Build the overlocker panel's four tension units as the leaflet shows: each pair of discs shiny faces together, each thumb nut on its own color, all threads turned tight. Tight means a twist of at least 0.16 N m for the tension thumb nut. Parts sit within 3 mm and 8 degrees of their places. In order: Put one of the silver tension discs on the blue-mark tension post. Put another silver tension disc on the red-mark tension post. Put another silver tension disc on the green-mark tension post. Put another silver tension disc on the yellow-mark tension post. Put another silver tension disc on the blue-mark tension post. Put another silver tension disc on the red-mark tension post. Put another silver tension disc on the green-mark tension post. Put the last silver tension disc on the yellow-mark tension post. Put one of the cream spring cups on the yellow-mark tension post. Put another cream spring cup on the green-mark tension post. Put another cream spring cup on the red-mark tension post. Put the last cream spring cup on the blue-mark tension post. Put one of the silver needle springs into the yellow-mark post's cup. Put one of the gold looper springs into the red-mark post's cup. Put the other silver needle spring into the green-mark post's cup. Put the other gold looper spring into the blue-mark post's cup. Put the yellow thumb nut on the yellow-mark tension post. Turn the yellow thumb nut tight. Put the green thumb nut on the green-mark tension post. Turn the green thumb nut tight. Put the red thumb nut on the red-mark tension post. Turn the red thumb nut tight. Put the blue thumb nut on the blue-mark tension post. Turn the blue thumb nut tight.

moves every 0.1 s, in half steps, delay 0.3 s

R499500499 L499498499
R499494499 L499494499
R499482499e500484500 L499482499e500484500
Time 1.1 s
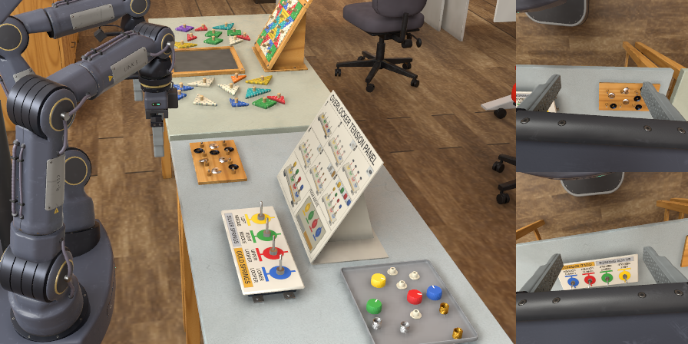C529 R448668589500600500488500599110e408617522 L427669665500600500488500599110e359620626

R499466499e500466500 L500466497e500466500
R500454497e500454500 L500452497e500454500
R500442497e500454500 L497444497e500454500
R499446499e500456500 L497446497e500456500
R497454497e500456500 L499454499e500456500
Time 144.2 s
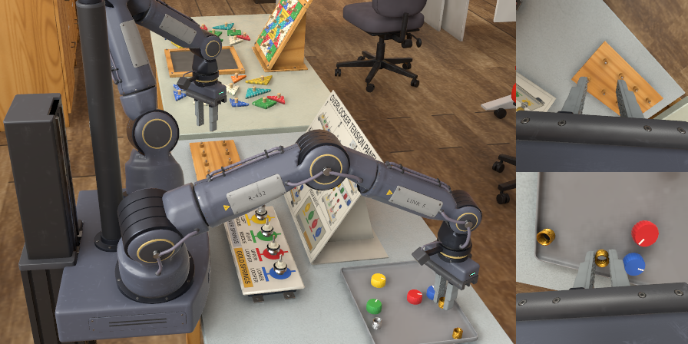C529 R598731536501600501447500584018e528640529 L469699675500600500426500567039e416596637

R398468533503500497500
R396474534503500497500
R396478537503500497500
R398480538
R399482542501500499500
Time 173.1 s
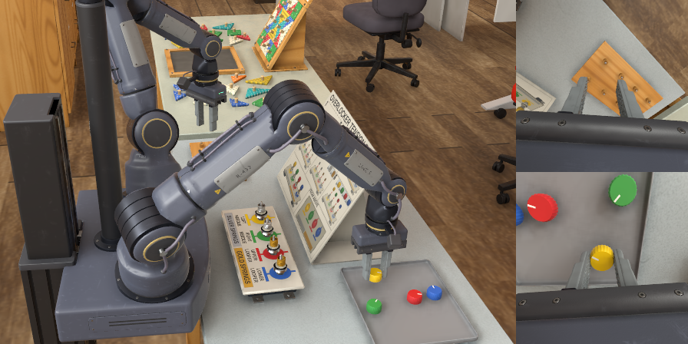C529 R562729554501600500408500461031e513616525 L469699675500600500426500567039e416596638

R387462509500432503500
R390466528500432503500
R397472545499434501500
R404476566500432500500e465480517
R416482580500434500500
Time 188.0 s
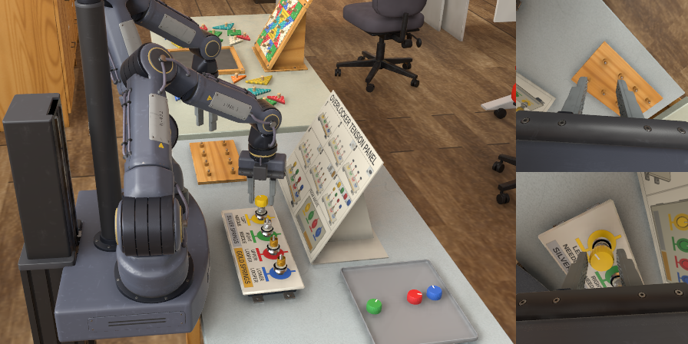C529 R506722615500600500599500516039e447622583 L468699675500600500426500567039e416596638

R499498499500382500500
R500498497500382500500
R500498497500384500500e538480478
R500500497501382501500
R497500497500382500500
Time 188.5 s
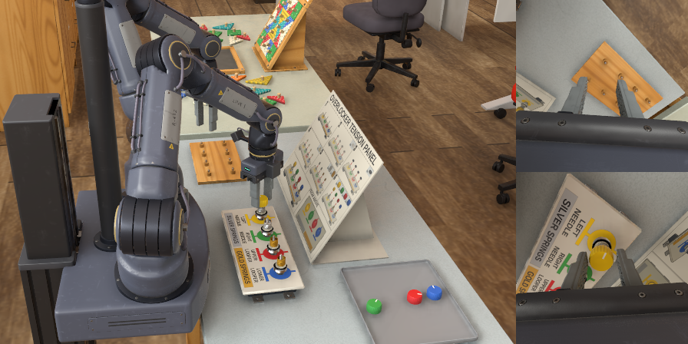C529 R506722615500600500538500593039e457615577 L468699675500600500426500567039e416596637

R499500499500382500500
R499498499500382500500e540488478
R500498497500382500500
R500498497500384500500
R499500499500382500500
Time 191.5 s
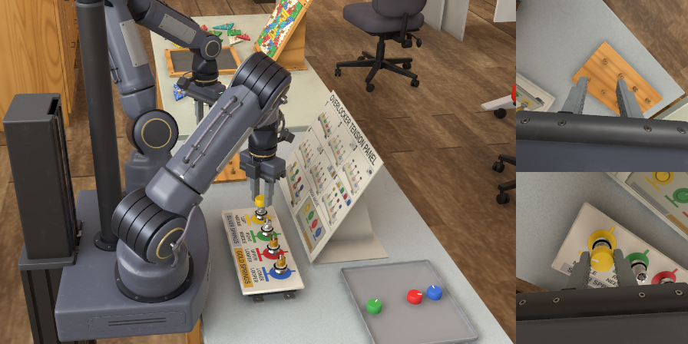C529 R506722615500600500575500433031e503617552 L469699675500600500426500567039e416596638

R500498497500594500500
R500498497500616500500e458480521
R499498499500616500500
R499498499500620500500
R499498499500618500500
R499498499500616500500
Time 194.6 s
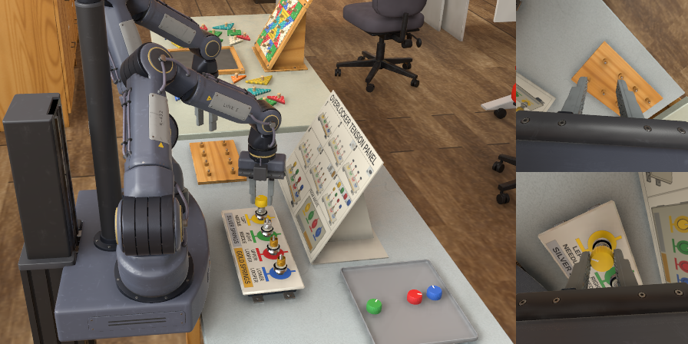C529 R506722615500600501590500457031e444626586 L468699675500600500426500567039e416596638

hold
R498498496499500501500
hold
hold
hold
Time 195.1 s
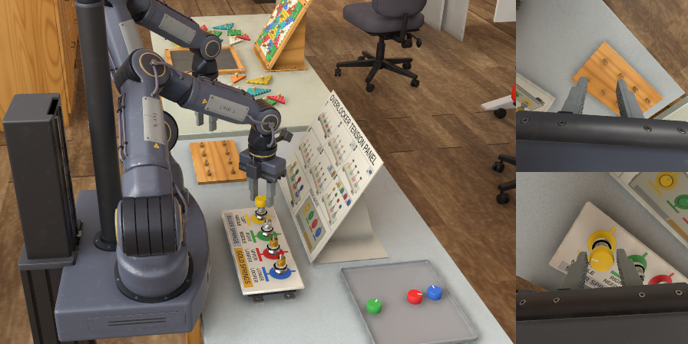C529 R506722615500600500579500438039e442628587 L468699675500600500426500567039e416596638

R499500499500454500500
R499500499500408500500e519476485
R500498497500386500500
R500498497500382500500
R500500497501382501500e532470481
R499500499501382501500
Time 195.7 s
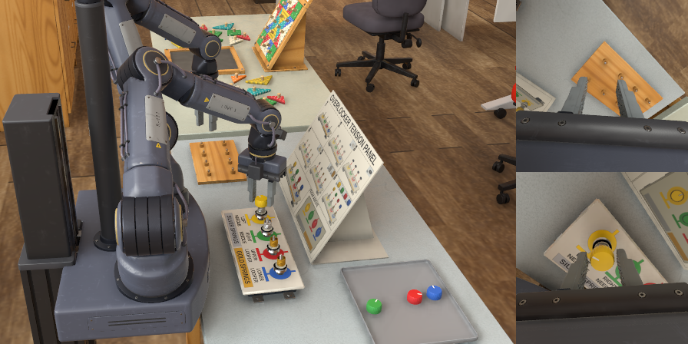C529 R506722615500600500597500474039e445624584 L468699675500600500426500567039e416596638

R500500497500382500500
R499498499501382499500
R499498499500382500500
R499498499500382500500
R500498497500382500500e539484476
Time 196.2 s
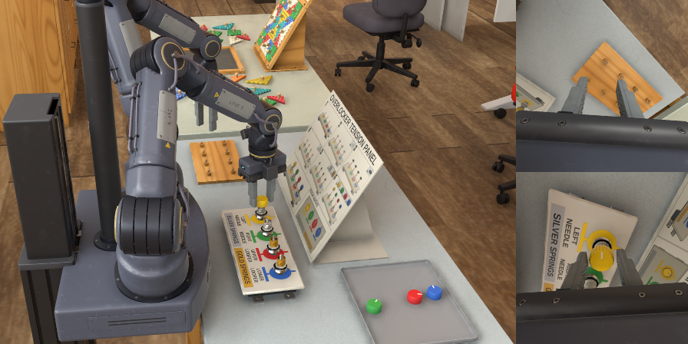C529 R506722615500600500564500577039e454617579 L468699675500600500426500567039e416596638

R500498497500382500500
R497498497500384500500
R499498499500382500500
R500500497500382500500
R500498497500384500500e542494479
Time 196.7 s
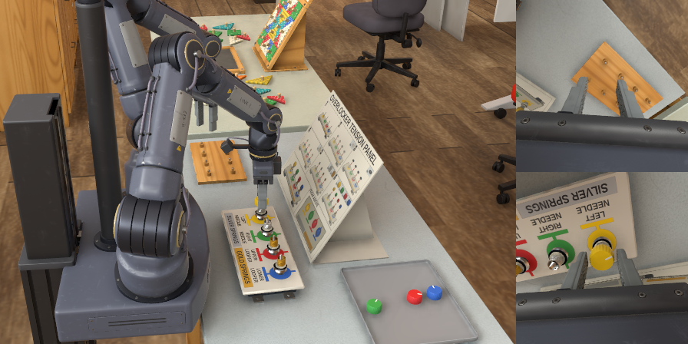C529 R506722615500600500476500597039e465612572 L468699675500600500426500567039e416596638

R499498499500384500500
R499498499500382500500
R499500499500384500500
R500500497500382500500
R499498499500384500500e539504479
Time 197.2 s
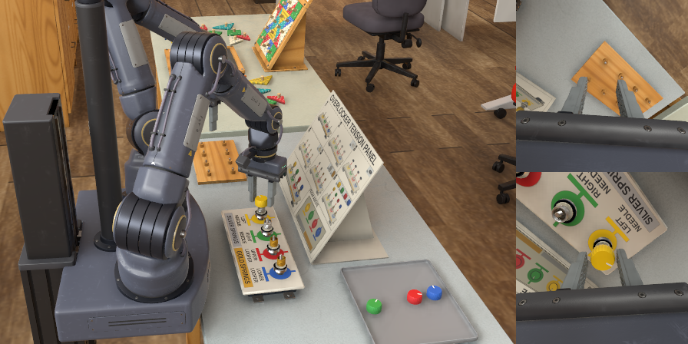C529 R506722615500600500404500529039e476610566 L469699675500600500426500567039e416596638

R499498499500386500500
R497498497500384500500
R498500496500382500500
R498500496500382500500e539510482
R499500499500382500500
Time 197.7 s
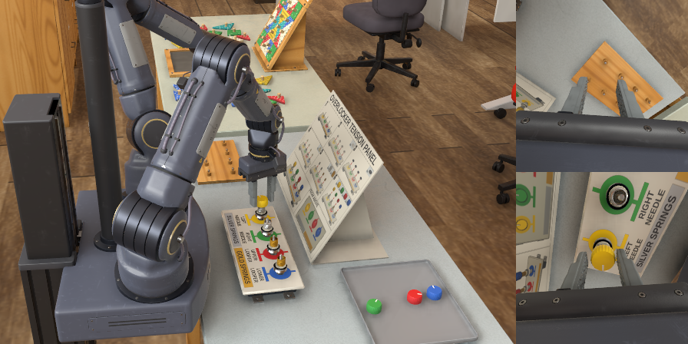C529 R506722615500600500426500432039e487611560 L468699675500600500426500567039e416596638

R499498499500386500500
R499498499500384500500
R499498499500382500500
R499500499501388501500
R500500497500428500500
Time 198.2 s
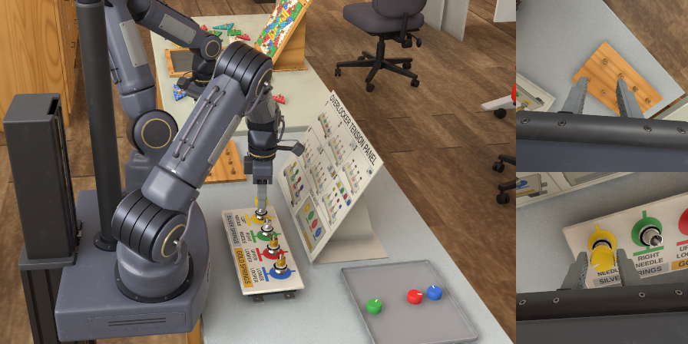C529 R506722615500600499530499405039e498614555 L469699675500600500426500567039e416596638

R497500497500472500500
hold
R497498497500500500482
hold
R500498497
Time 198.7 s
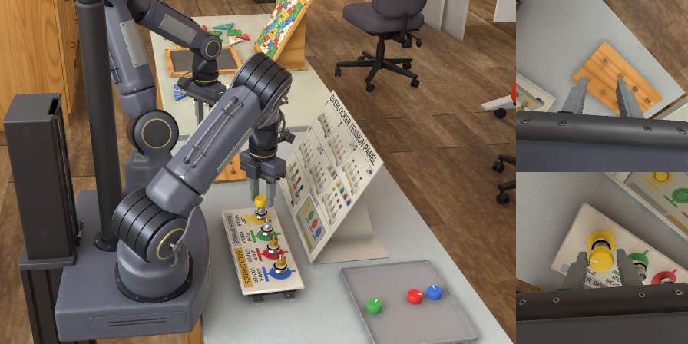C529 R506722615500600500574500433039e503617552 L469699675500600500426500567039e416596638

hold
hold
hold
hold
hold
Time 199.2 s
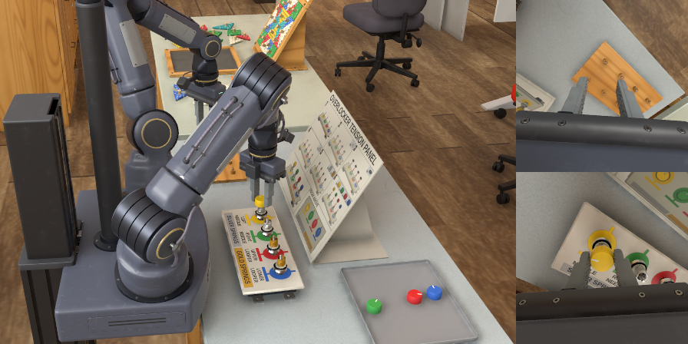C529 R506722615500600500574500433031e503617552 L469699675500600500426500567039e416596638

R500498497500548500500e479488510
R500498497500594500500
R500498497500616500500
R500498497500616500500
R499498499500618500500
R499498499500618500500
R499498499499616499500e451488525
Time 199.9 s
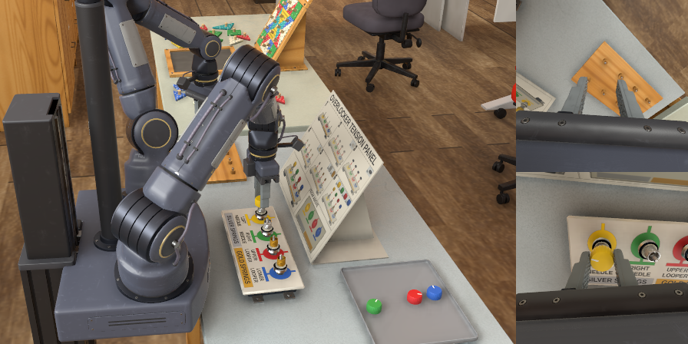C529 R506722615500600500512500401031e496614555 L468699675500600500426500567039e416596638

R499498499499618499500
R499498499499618499500
R499498499500618500500
R500498500500618500500
R500500500500618500500
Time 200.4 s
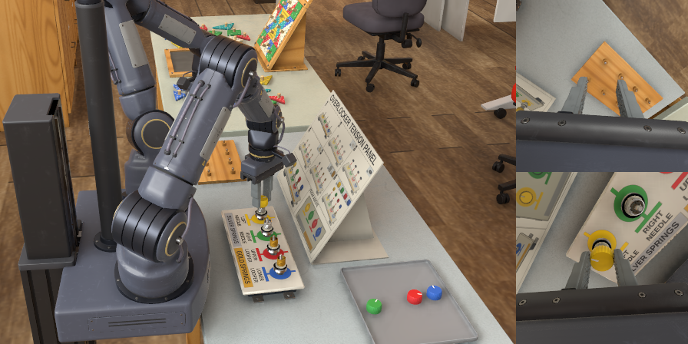C529 R506722615500600500421500439031e485611561 L468699675500600500426500567039e416596638

R500500500500618500500e453500530
R500498500500618500500
R500498500500618500500
R500498500500618500500
R501498499500618500500
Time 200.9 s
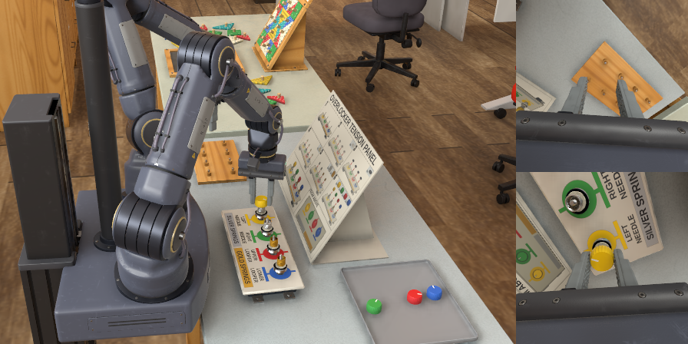C529 R506722615500600500411500547031e474610567 L468699675500600500426500567039e416596638

R501500499500618500500e453514530
R501500499500616500500
R501500499500618500500
R501498499499616499500
R501498499499616499500
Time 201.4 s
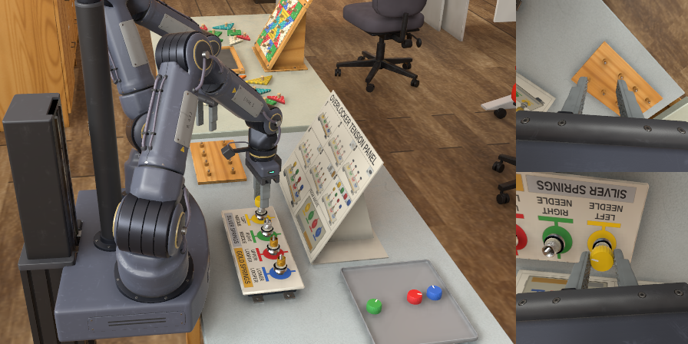C529 R506722615499600500495500600031e463613574 L468699675500600500426500567039e416596638

R501500499499616499500
R501500499500620500500e457530528
R501500499500618500500
R501500499500618500500
R501500496500616500500
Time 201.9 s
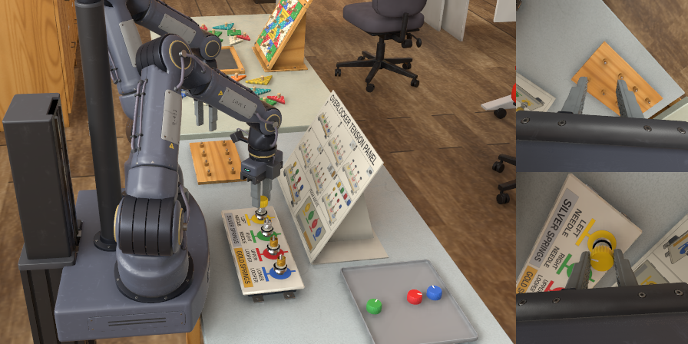C529 R506722615500600501584500555031e453618580 L468699675500600500426500567039e416596638

R500500497500618500500e465536525
R500500497499616501500
R500500497499612501510
R500500497500572500508
R500500497500528500500
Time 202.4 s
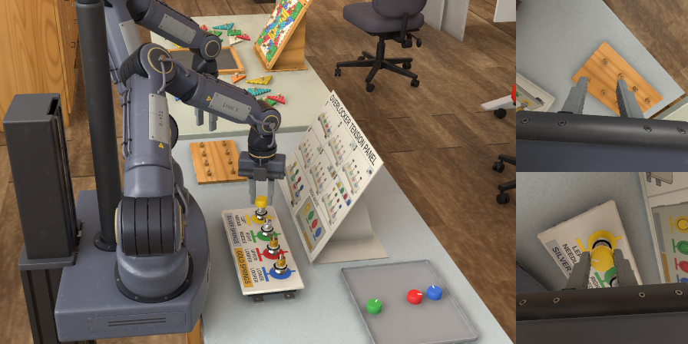C529 R506722615500600500594500466031e444626586 L468699675500600500426500567039e416596638

hold
hold
hold
hold
hold
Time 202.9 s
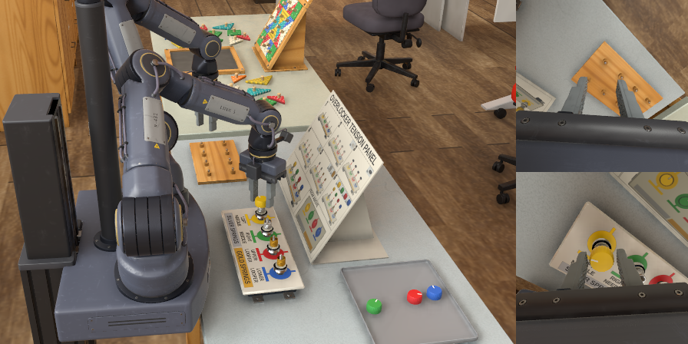C529 R506722615500600500578500438039e442628587 L468699675500600500426500567039e416596638

R499498499500454500500e507492496
R499498499500410500500
R500498497500388500500
R500498497500388500500
R500500497500386500500e529472481
R499500499500386500500
R499498499500386500500
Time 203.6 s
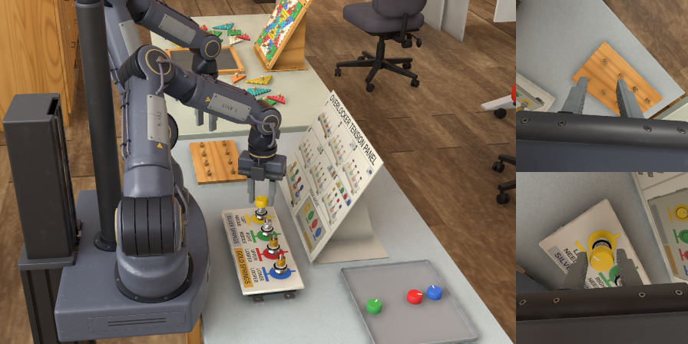C529 R506722615500600500600500503039e447623583 L468699675500600500426500567039e416596638

R499498499500386500500
R500498497500388500500e536478479
R500498497500386500500
R499498499501386501500
R499500499500386500500
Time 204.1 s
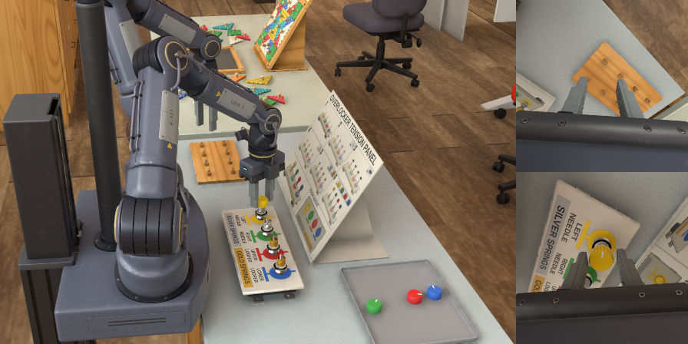C529 R506722615500600500560500580039e456616578 L468699675500600500426500567039e416596638

R500500497500386500500e538486478
R499498499500388500500
R499498499500386500500
R499498499500388500500
R498498496500388500500
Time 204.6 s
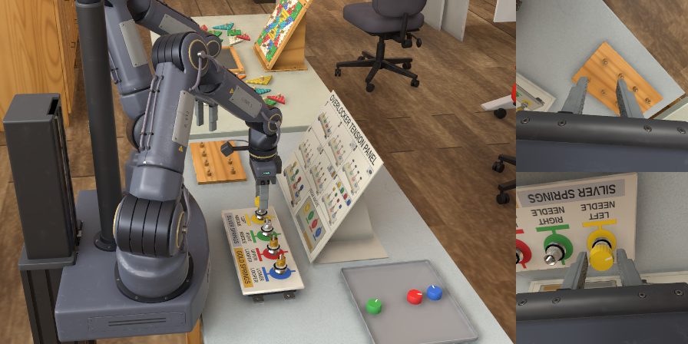C529 R506722615500600500454500589039e466612572 L468699675500600500426500567039e416596638

R500498497500386500500
R500500497500388500500e538498481
R499500499500388500500
R497500497500388500500
R497498497500386500500
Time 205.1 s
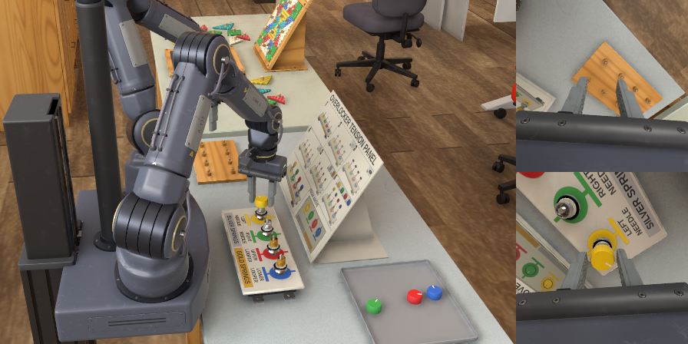C529 R506722615500600500402500519039e477610565 L469699675500600500426500567039e416596638

R500498497500388500500
R499498499500388500500
R499498499500388500500e535510481
R499498499500388500500
R499500499500388500500
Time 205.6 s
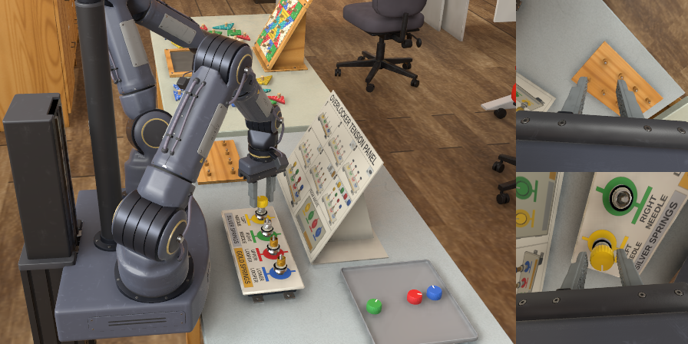C529 R506722615500600500439500421039e488611560 L469699675500600500426500567039e416596638

R499500499500396500500
R498500496500432500500
hold
R497498497
R497498500501502501482
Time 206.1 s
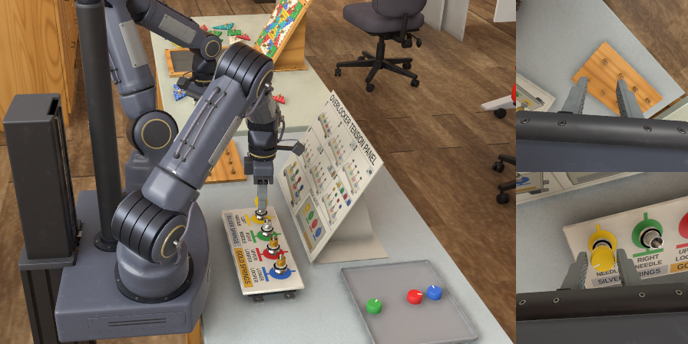C529 R506722615500600499519499402039e497614555 L469699675500600500426500567039e416596638

R499498499
R499498499500500500500
hold
hold
hold
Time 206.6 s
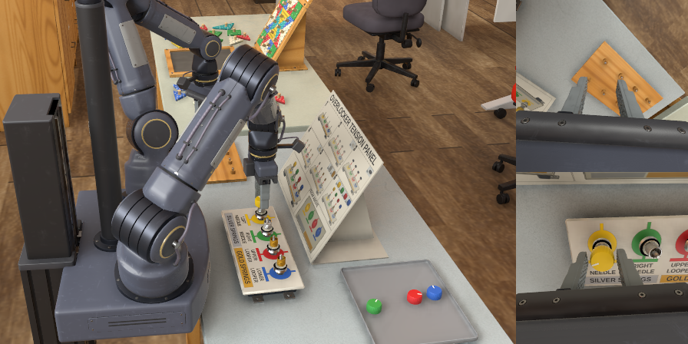C529 R506722615500600500524500403032e497614555 L469699675500600500426500567039e416596638

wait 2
R499500499500544500500
R499500499500590500500e465486519
R499500499500614500500
R499500499500616500500
R499500499499616499500
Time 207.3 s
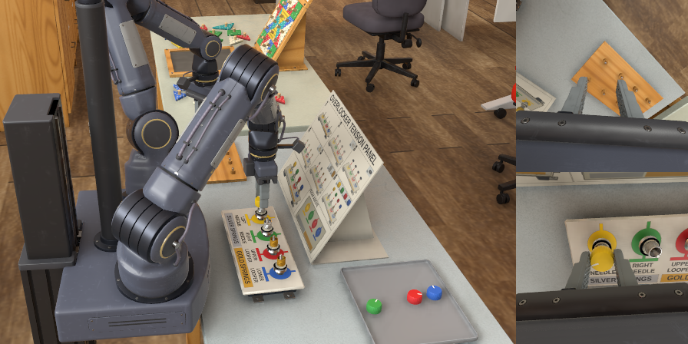C529 R506722615500600500505500400031e494613556 L469699675500600500426500567039e416596638

R499500499499616499500
R499500499500614500500
R500500500500614500500e454496525
R500500500500616500500
R500500500500612500500
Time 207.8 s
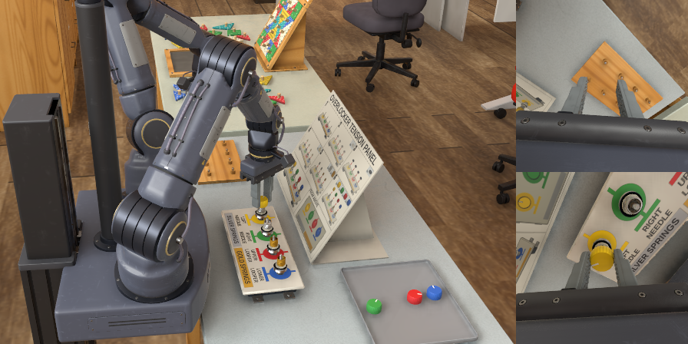C529 R506722615500600500418500442031e484610562 L468699675500600500426500567039e416596638

R500500500500614500500
R500500500500616500500
R500500500500616500500
R501500501500614500500e454510528
R503500500500616500500
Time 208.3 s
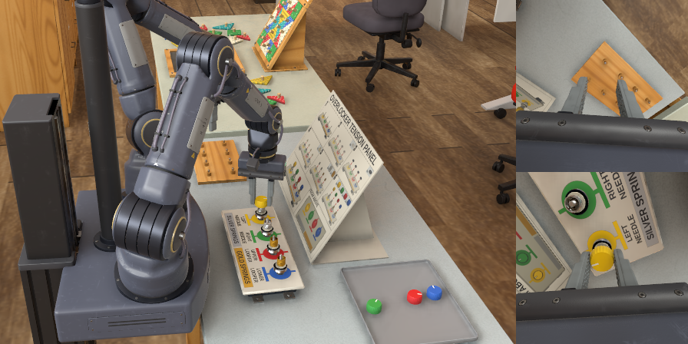C529 R506722615500600500412500548031e473610568 L468699675500600500426500567039e416596638

R503500500501614499500
R503500500500614497500
R503500500499616499500
R501500499500616500500e453522530
R503500497499614499500
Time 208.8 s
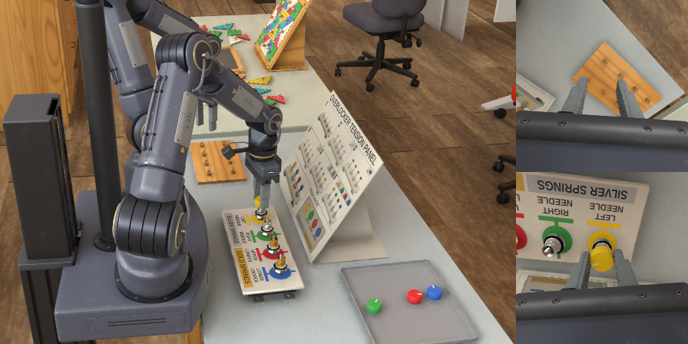C529 R505722615499600500482500598031e462613574 L468699675500600500426500567039e416596638

R503500497499614499500
R503500497499616499500
R503500497499614499500
R503500497499612499500
R501500496500592500500e469528521
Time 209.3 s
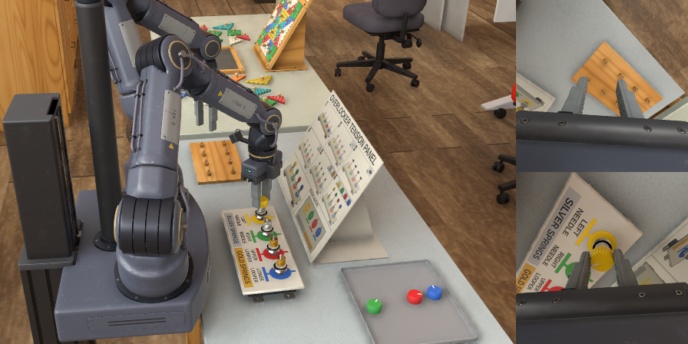C529 R506723615500600500574500567031e452619580 L468699675500600500426500567039e416596638

R501500496500570500500
R501500496500546500500
R501500496499526499500
hold
R500500497500506500500
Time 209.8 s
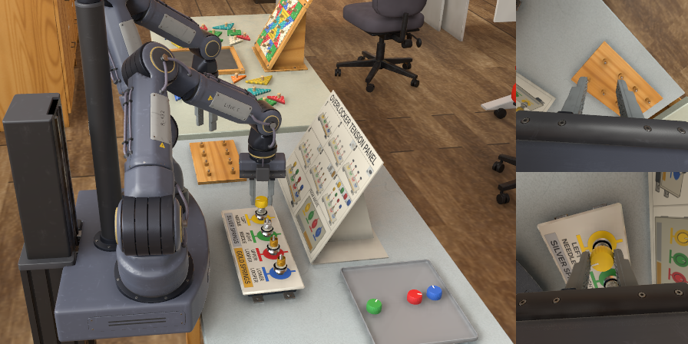C529 R506723615500600501600500492031e446624584 L468699675500600500426500567039e416596638

hold
hold
R500500497500502500510
hold
hold
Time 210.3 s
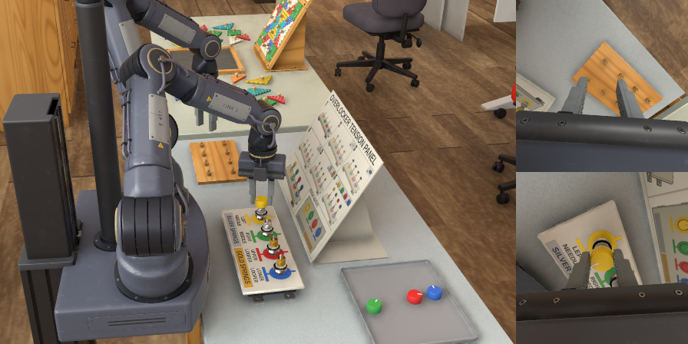C529 R506723615500600500599500487031e445625585 L468699675500600500426500567039e416596638

hold
R500496497500498500500
R500478497500488500500
R501460493500472500500
R512458470500456500500
R524468443500444500500
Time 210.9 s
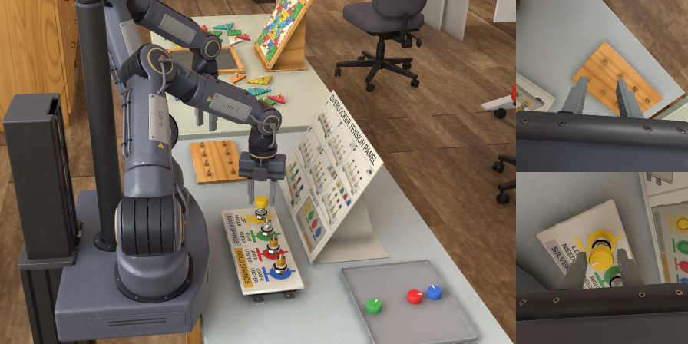C529 R506720615500600500600500492041e445624584 L468699675500600500426500567039e416596638

R534482417500438500500
R538492398500436500500e544452454
R539500391500438500500
R541504390500438500500
R541508393500438500500
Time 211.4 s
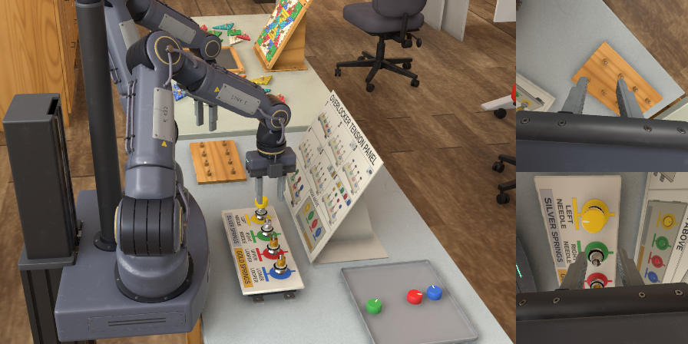C529 R514714597500600500591500542041e453612574 L469699675500600500426500567039e416596638

R546510390500436500500
R549512395499436499500
R555514398499436499500
R560516402500436500500
R567518406500438500500
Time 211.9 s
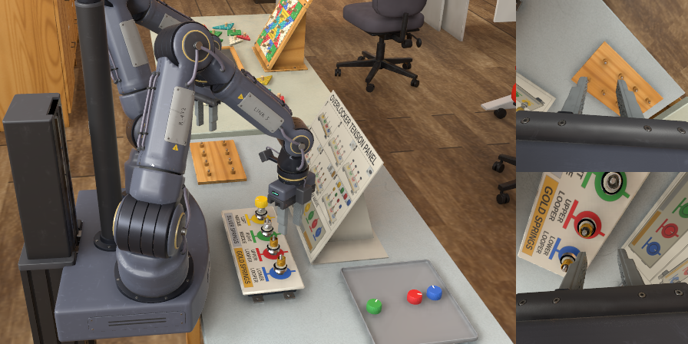C529 R524717572500600500560500580041e470603558 L469699675500600500426500567039e416596638

R573522415500438500500e578514447
R578524420499438499500e578522453
R586526427500436500500e582530451
R590528434501436499500
R590536445501442499500
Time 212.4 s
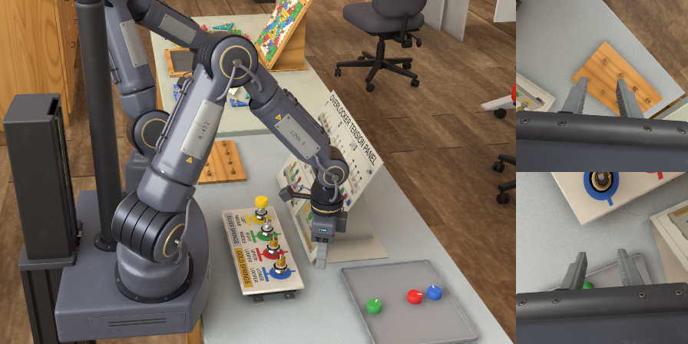C529 R542722550499600500509500600041e491605543 L469699675500600500426500567039e416596638

R582538457499450499500
R559536473499462499500
R536532485500474500500
R514518494501488499500
hold
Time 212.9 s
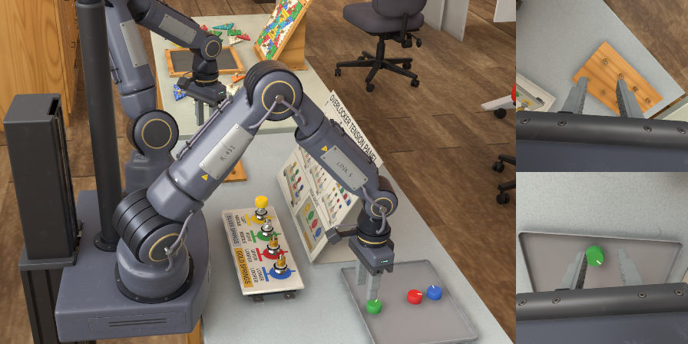C529 R563731537499600500462500592041e510615533 L469699675500600500426500567039e416596638

hold
hold
hold
hold
R499508499
R499518499
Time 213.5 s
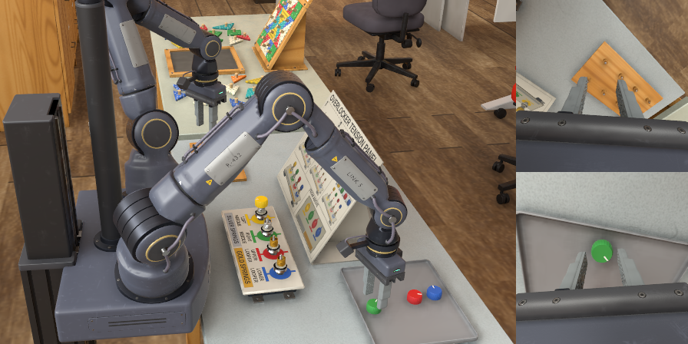C529 R565734536500600500457500590041e512618532 L469699675500600500426500567039e416596638

R499522499
R500520500
R500516500
R499510499500500500480
hold
hold
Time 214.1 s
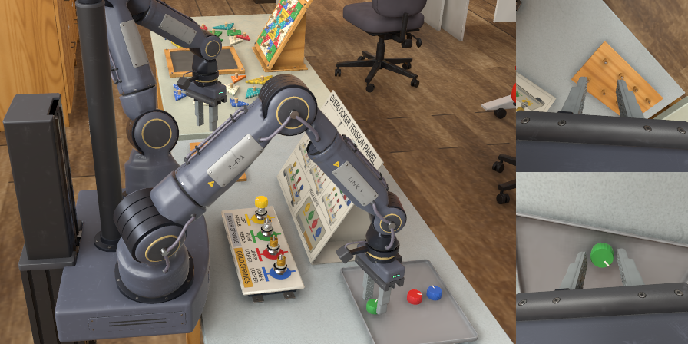C529 R566739536500600500457500590041e515620533 L469699675500600500426500567039e416596638

hold
hold
hold
R499496499500496500500
R496482499500476500500
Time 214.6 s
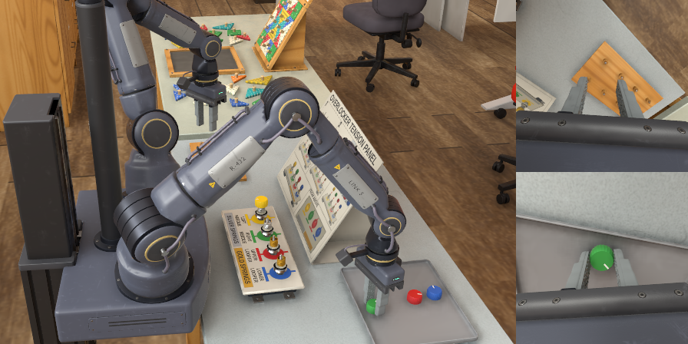C529 R566739536500600500457500590031e515621533 L469699675500600500426500567039e416596638

R489464500500452500500
R468450508500426500500
R445444517500406500500
R433448530500396500500
R428454542500392500500e451456476
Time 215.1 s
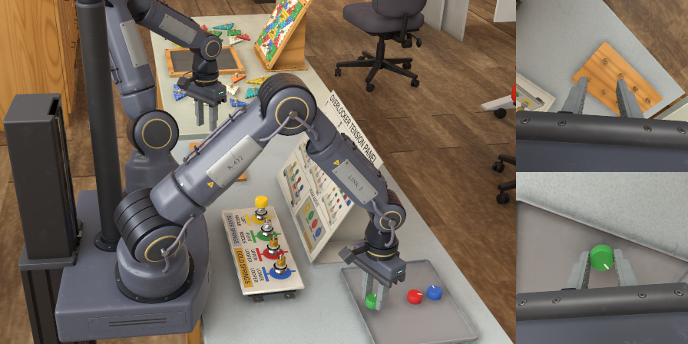C529 R563733537500600500431500573031e512616529 L469699675500600500426500567039e416596638

R428464550500394500500e459466486
R428472556500394500500e466472487
R430476560500392500500e473480488
R431478564500392503500e479486494
R434480567500394503500
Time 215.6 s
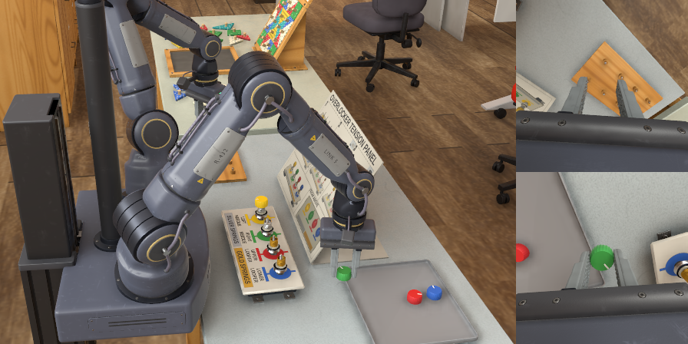C529 R546723548500600500401500488031e500605523 L469699675500600500426500567039e416596638

R435484571500394500500
R438486571501394499500
R438488574501392501500
R443490575501394501500
R447494576500394500500
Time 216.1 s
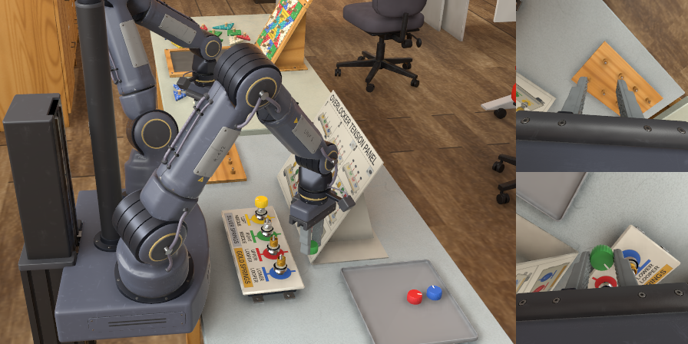C529 R529718565500600499452500412031e496603523 L469699675500600500426500567039e416596638

R448496578500394500500e515514534
R450498576500396500500e517518538
R455502573501402501500e519520538
R461506565501414501500
R472510547501436501500
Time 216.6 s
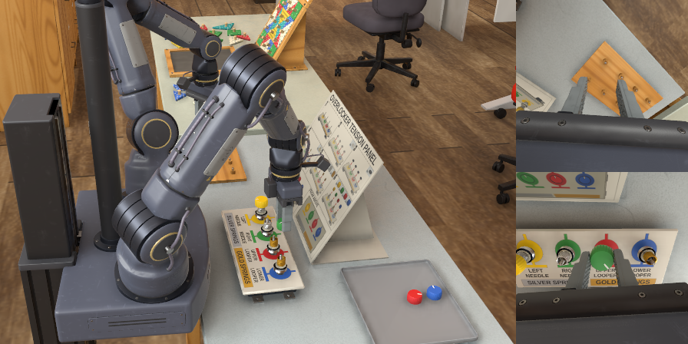C529 R516717586500600499544499410031e500606530 L469699675500600500426500567039e416596638

R481512529500458500500
R490508513501478499500
R496502502
hold
hold
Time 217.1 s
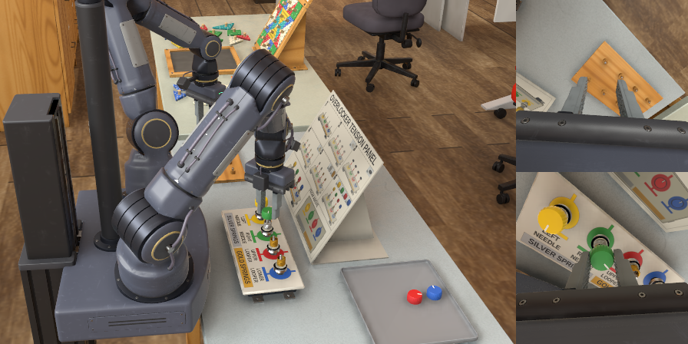C529 R509719597500600499583499444031e504611537 L469699675500600500426500567039e416596638

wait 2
R499500499
R497502497
R497508497
R498512496
hold
